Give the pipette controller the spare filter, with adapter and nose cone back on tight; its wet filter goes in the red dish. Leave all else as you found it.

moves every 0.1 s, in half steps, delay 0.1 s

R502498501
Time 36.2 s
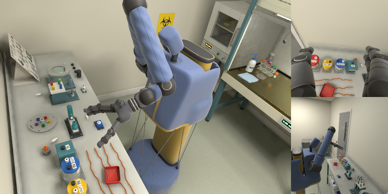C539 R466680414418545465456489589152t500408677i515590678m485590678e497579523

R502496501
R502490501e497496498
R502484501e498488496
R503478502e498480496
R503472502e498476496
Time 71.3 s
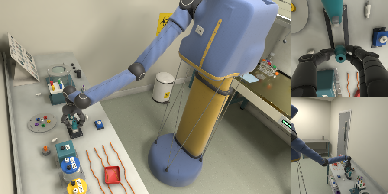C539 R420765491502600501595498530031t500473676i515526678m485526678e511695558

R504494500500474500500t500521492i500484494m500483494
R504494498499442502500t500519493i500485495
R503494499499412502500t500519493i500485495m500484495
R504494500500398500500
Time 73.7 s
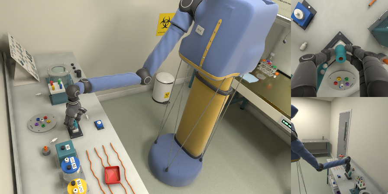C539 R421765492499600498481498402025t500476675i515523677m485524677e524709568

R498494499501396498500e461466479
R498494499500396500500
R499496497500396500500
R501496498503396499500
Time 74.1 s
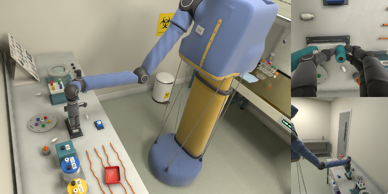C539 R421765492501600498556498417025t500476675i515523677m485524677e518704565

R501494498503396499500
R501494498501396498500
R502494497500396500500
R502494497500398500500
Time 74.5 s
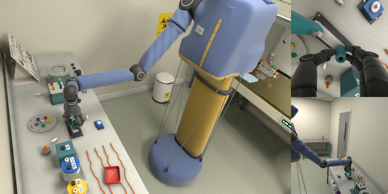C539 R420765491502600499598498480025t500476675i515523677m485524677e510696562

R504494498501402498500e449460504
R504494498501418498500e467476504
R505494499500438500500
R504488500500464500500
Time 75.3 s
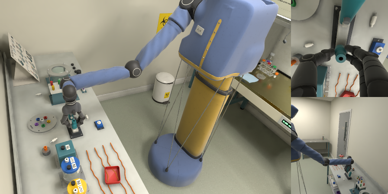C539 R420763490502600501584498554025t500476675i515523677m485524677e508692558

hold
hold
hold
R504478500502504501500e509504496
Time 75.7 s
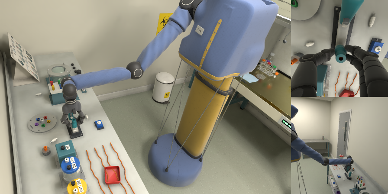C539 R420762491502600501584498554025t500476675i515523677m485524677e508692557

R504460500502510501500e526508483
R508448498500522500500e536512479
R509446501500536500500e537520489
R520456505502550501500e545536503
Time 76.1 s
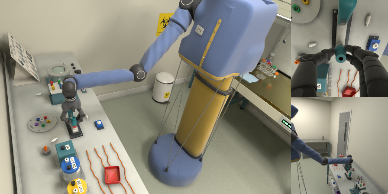C539 R420754491503600501590497544025t500476675i515523677m485524677e518696552

R537472508502560501500e554544511
R554486511501578503500
R562492509501594503500
R566502511500602500500
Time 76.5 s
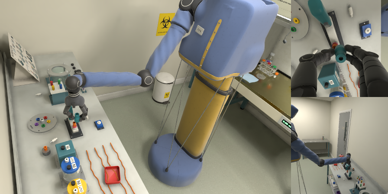C539 R428749492502600500600498494025t500476675i515523677m485524677e533706554

R563510512500604500500
R557528510500604500500
R546544509500600500500
R533560508501592498500
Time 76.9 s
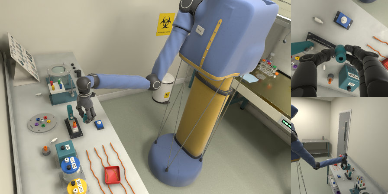C539 R441753494501600498567498426025t500476675i515523677m485524677e544717564

R521570503500580500500
R512570503500554500500
R506564501497528501500
R503552499
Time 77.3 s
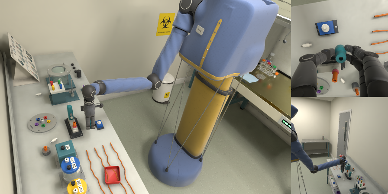C539 R444768495501600499524499403025t500476675i515523677m485524677e545721574

R504542500
R503530499
R503518499500500500500
R502508501
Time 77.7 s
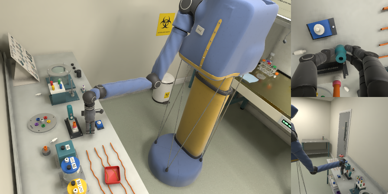C539 R445777495501600498522498402025t500476675i515523677m485524677e544722576

hold
hold
hold
hold
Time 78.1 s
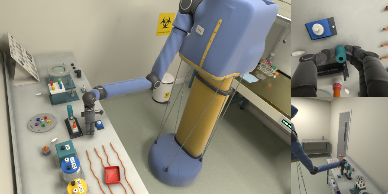C539 R445778495501600498521498402025t500476675i515523677m485524677e544722577

hold
R500498496
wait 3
Rt500514495i500488496m500487496
R503494499t500505499i500496499m500496499
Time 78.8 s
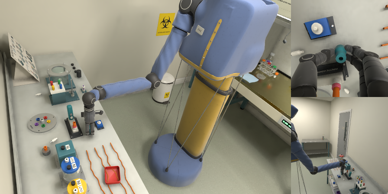C539 R444778495501600498521498402025t500476675i515523677m485524677e544722576

Rt500499500i500501500m500501500
Rt500498500i500502500m500502500
R502496501t500497500i500503500m500503500
R502492501t500497500i500504500m500504500
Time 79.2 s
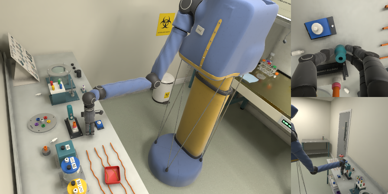C539 R444778495501600498521498402031t500473676i515526677m485527678e544722576

R503482499t500494500i500507500m500506500
R503468499
R504448500500502500500
R504434500500510500500t500498500
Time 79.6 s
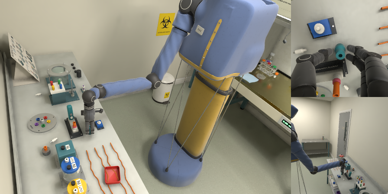C539 R444772495501600498521498402042t500467676i515532677m485532678e545722574

R502430501500544500500
R500436504500580500500t500499501i500500501
R499448506500598500500
R500458504500602500500
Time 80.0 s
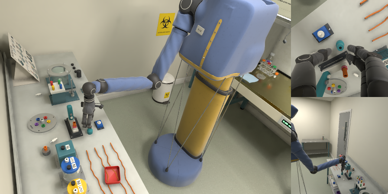C539 R444759496499600497471497404044t500466677i515533678m485533678e544722575

R496466502500602500500
R495470501499602502500
R495474501499604502500
R493476500499602502500
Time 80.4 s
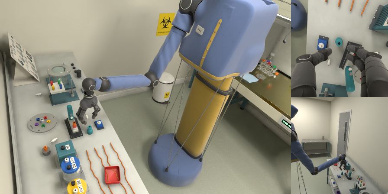C539 R442753496497600499413497451044t500466677i515533678m485533678e538721581

R489478498499602502500
R487480495499602502500
R485484494500602500500
R485488491500602500500
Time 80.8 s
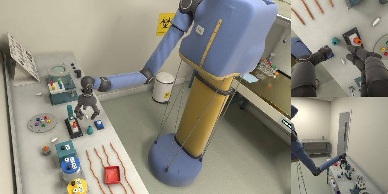C539 R439749496496600501403496525044t500466677i515533678m485533678e528718584

R480490491499602502500
R480492491499602502500
R478494490500602500500
R475496487500602500500
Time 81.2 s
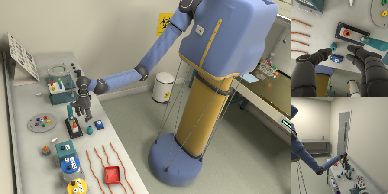C539 R434748494498600504447495585044t500466677i515533678m485533678e517711583

R469496486502600501500
R466496487502596501500
R463496488500580500500
R464498490500560500500
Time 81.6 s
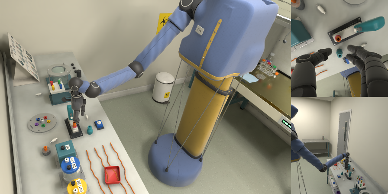C539 R426749491501600506514494599044t500466677i515533678m485533678e508702577

R476504493500536500500
R490512497502514501500
hold
R503500499
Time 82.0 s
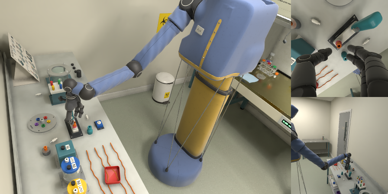C539 R423751490502600506530493595044t500466677i515533678m485533678e507699572

R503496499499500502500
hold
hold
R503510499t500506500i500494500m500496501
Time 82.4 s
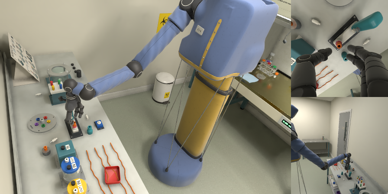C539 R423751490502600506530494595044t500466677i515533678m485533678e507700572

R503526499
R504534500t500506500i500494500m500495500
R503534499t500505500i500495500m500494500
R503526499t500503499i500498499m500497499
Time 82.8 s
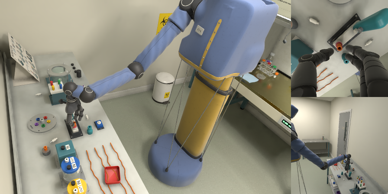C539 R423758490502600506530494595031t500473677i515526678m485528678e511701569

R503516499t500509497i500493498m500492498
R502506501t500503499i500497499m500498499
Rt500507498i500494499m500494499
Rt500497502i500502501m500502501
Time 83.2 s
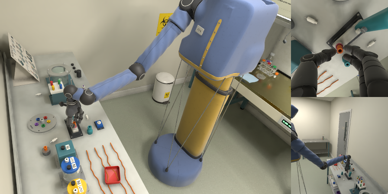C539 R423761490502600506530494595020t500478676i515521677m485522677e512701568

Rm500501501
Rt500500502i500498501m500498501
Rt500504500m500496500
Rt500505500i500495500m500495500
Rt500505500i500495500m500495500
Ri500496500m500496500
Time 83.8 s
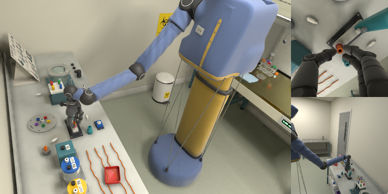C539 R423761490502600506530494595015t500481677i515518678m485519678e512701568

Ri500499500m500499500
Rt500504498i500497499m500498499
Rt500508496i500494497m500496498
Ri500493497
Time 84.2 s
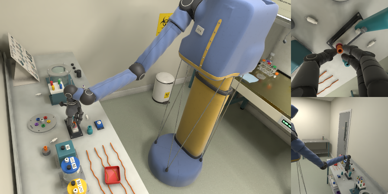C539 R423761490502600506530494595010t500483676i515517678m485516677e512701568

R503488499t500507497i500492497m500495498
R503480499t500506498i500491497m500497499
R502474501
R503474502
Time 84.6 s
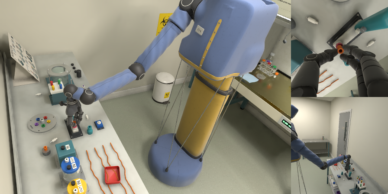C539 R423759490502600506530494595006t500485675i515517678m485511676e511701570

R502480501
R503490499
hold
hold
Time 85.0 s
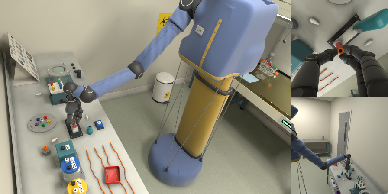C539 R423756490502600506530494595006t500485675i515517678m485511675e510701570

R512494491500488500500
R523492485500474500500
R529492482500448500500
R531494483501426498500
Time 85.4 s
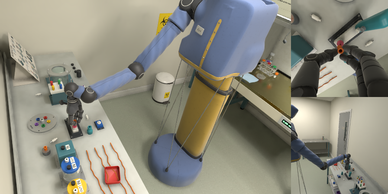C539 R425755488501600506517494598006t500485675i515517678m485511675e512702571

R530498485501410498500
R524496486500400500500
R521496489500398500500
R519496491500398500500
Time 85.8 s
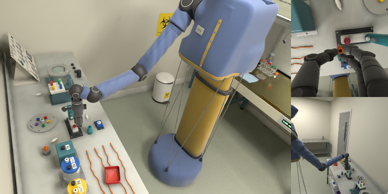C539 R431755485498600506450493586006t500485675i515517678m485511675e518708573

R517498491498398499500
R515498490499396497500
R515498490501396498500
R513500489500398500500
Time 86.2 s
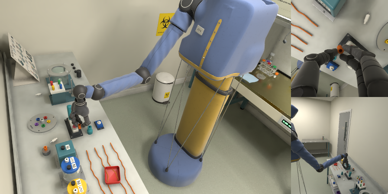C539 R433755483496600503404495527006t500485675i515517678m485511675e526712573

R512500488499398497500
R511502490499398497500
R510502487499398497500
R511502486499398497500
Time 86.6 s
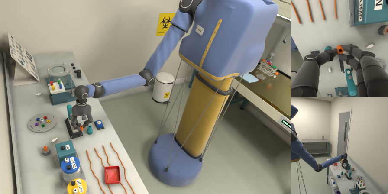C539 R436756480496600499412496453006t500485675i515517678m485511675e532714568

R509502485499396497500
R509506485499396497500
R509508485499398497500
R512510484499398497500
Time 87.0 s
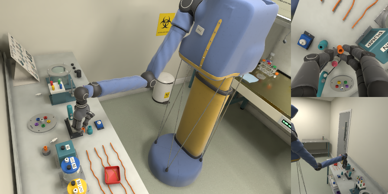C539 R437758477500600497469497405006t500485675i515517678m485511675e534711562

R511510486498398496500
R511512486499398495500
R513514487500396496500
R512516488499396497500t500505498i500490496
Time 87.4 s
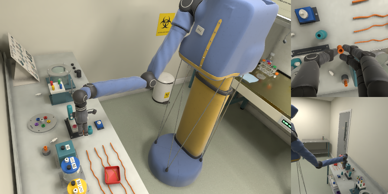C539 R439761474505600498544496410006t500485675i515517678m485511675e532706555

R512518488498398496500
R511520490499400495500
R510522492500406496500
R510524494500414496500
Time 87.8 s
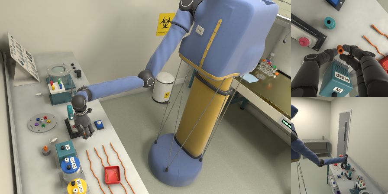C539 R441766472508600502593493465006t500485676i515517678m485511675e525700551

R508526498498424496500e443462501
R505526499498438496500e441464509
R504532500499460497500
R504534500499482497500
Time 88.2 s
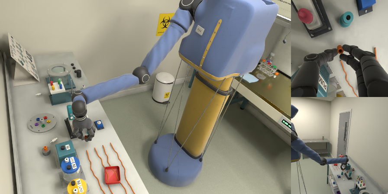C539 R442772471509599506598491516006t500485676i515517678m485511675e516695552

R502528504498494499500
R502516501
R502506501
hold
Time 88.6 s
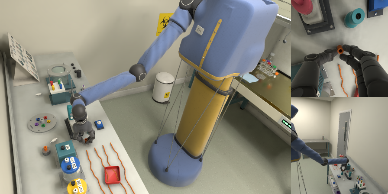C539 R442778471509599506597490522006t500485675i515517678m485511675e513694555

hold
Rt500504499i500493497
R504496500t500501500i500497499
R504494500t500499500i500501500m500501500
Rt500498500i500502500m500502500
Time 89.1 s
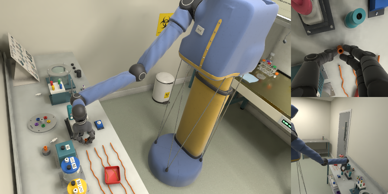C539 R442778471509599506597490521007t500484676i515517678m485511675e513694555

Rt500497500i500503500m500504500
R504492500t500496500i500504500m500505500
R504482500t500490500i500509500m500512501
R503470499500504500500t500491500i500507500m500512502
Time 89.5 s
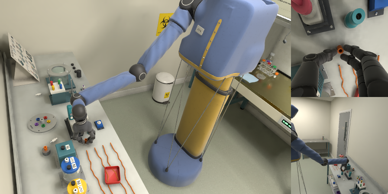C539 R442778471509599505597490521015t500480676i515521678m485515675e514695554

R503454499502520501500t500493500
R504446500502540501500m500505501
R505448503502566504500m500503501
R503456506504588505500t500499501
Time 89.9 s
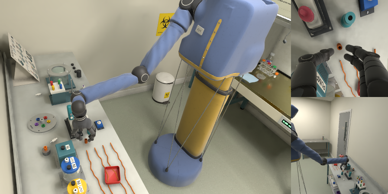C539 R442769471509599504600490501032t500472676i515527678m485526677e523697550

R499462509504598505500
R499470509503600506500
R497474510503600506500
R497476510501600505500
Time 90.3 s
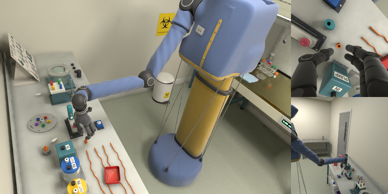C539 R441762473507600500575495434033t500471677i515527678m485527678e531704552

R497478510501600505500
R497480510501600505500
R497482510501600505500
R497484510500600504500
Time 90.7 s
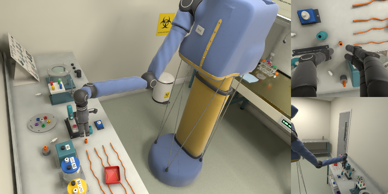C539 R440758475503600498510497401033t500471677i515527678m485527678e535710558

R494486510501600503500
R492486509501600503500
R492490509501600503500
R492492509500600504500
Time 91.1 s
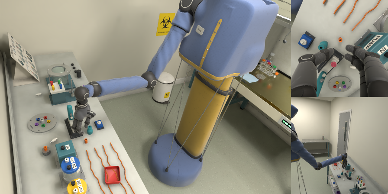C539 R438755477499600498440498420033t500471677i515527678m485527678e533712565

R492492509500600504500
R489492510501600503500
R488492509501598503500
R488494509501600503500
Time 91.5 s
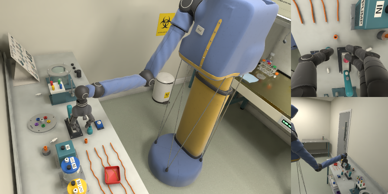C539 R435754479496600500402496483033t500471677i515527678m485527678e528712570

R489496510501600503500
R487496511499600502500
R484496511499600502500
R484496511500600500500
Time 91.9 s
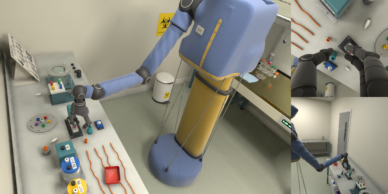C539 R432754482496600504416495554033t500471677i515527678m485527678e521709571

R480496514502600501500
R479498516501598503500
R477496519499596502500
R476496521500592500500
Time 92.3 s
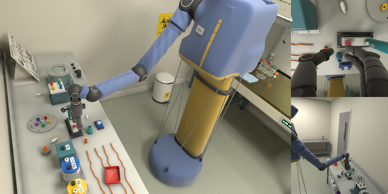C539 R427754485499600506475494597033t500471677i515527678m485527678e514704570

R475496522500578500500
R476500521502558501500
R486508515502534501500
R494512506500514500500
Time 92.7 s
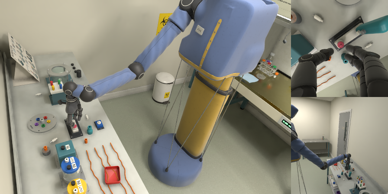C539 R421755490502600505527494596033t500471677i515527678m485527678e509700569

R502508501500504500500
hold
hold
hold
